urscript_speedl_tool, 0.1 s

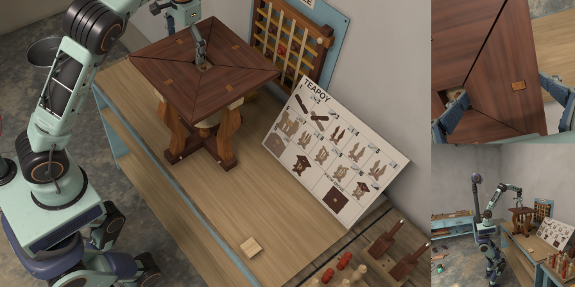R -82 874 995, 0 100 0, -62 0 79, 134. Base. Camera 1247, 1 81 59, 100 -1 0

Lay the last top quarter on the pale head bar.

speedl(in_tool([-0.002, -0.006, 0.000, 0.05, -0.01, 0.00]), a=5)
rq_move(0)
set_base([0.000, 0.000, 0.00])
